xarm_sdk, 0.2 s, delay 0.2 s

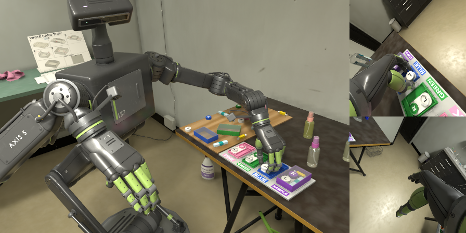R 380 -328 249, 0 0 -100, 100 0 0, 96, tips 15 -12 123, 21 106 124, 4 106 125, -13 107 122, -28 104 102. L 527 159 35, -1 0 -100, -81 59 1, 34, tips 15 -22 124, 24 -71 126, 6 -71 125, -9 -40 65, -21 -39 59. Base. Camera 709 -628 620, -51 74 -44, 84 53 -8
right.set_servo_cartesian([380.4, -328.0, 248.7, -179.9, -0.1, 90.0])
right.set_gripper_position(850)
right.move_thumb(14.9, -12.0, 123.1)
right.move_index(21.1, 105.6, 124.2)
right.move_middle(3.9, 106.3, 125.3)
right.move_ring(-12.6, 106.7, 121.6)
right.move_little(-28.2, 104.3, 102.2)
left.set_servo_cartesian([527.1, 159.2, 35.2, 179.6, 0.0, -126.1])
left.set_gripper_position(302)
left.move_thumb(14.8, -22.2, 124.4)
left.move_index(24.2, -71.1, 125.6)
left.move_middle(6.4, -71.4, 125.3)
left.move_ring(-9.5, -40.4, 65.1)
left.move_little(-21.4, -39.0, 59.3)
base.move(0.0, 0.0, 0.0)

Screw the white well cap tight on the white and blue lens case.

right.set_servo_cartesian([380.7, -328.4, 248.4, -179.9, -0.1, 90.0])
left.set_servo_cartesian([527.4, 159.3, 33.7, 180.0, 0.3, -83.2])
left.set_gripper_position(262)
left.move_thumb(14.8, -25.7, 124.4)
left.move_index(23.2, -67.1, 125.6)
left.move_middle(6.4, -68.4, 125.3)
left.move_ring(-9.5, -40.4, 65.2)
left.move_little(-21.2, -39.1, 59.4)
base.move(-0.1, 0.0, 0.0)
